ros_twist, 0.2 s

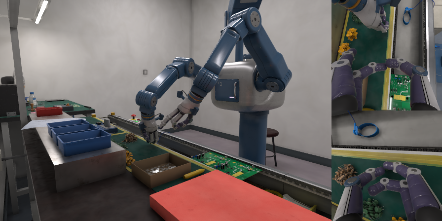R 601 -102 96, -25 -32 -91, -11 95 -31, 0, tips 0 -12 137, 12 1 140, -12 -22 98. L 570 64 197, 10 -56 -82, -99 -4 -10, 29, tips 0 6 126, 12 -74 147, -12 -6 129. Camera 1102 716 394, -58 -80 -15, -81 59 -1

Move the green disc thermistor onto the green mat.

right_twist: {linear: {x: -0.001, y: 0.001, z: -0.008}, angular: {x: 0.00, y: 0.00, z: 0.00}}
right_gripper: {position: 0.000}
right_thumb: {thumb_x: 0.000, thumb_y: 0.000, thumb_z: 0.000}
right_index: {index_x: 0.000, index_y: 0.000, index_z: 0.000}
right_middle: {middle_x: 0.000, middle_y: 0.000, middle_z: 0.000}
left_twist: {linear: {x: 0.000, y: 0.000, z: 0.000}, angular: {x: 0.00, y: 0.00, z: 0.00}}
left_gripper: {position: 0.029}
left_thumb: {thumb_x: 0.000, thumb_y: 0.000, thumb_z: 0.000}
left_index: {index_x: 0.000, index_y: 0.000, index_z: 0.000}
left_middle: {middle_x: 0.000, middle_y: 0.000, middle_z: 0.000}
